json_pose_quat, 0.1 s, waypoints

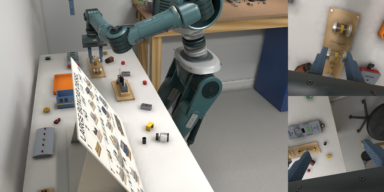R 498 -354 1080, 0 0 -100, 0 -100 0, 110. L 414 -86 905, 0 0 -100, 100 1 0, 36. Base. Camera 506 1295 1485, -20 -85 -49, -97 23 0
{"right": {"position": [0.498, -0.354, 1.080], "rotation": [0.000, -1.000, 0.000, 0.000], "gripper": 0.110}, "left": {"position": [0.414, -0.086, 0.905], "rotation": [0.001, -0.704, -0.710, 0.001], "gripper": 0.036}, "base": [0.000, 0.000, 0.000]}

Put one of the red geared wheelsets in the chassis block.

{"right": {"position": [0.497, -0.353, 1.080]}, "left": {"position": [0.409, -0.064, 0.935], "rotation": [0.001, -0.698, -0.716, 0.000], "gripper": 0.026}}
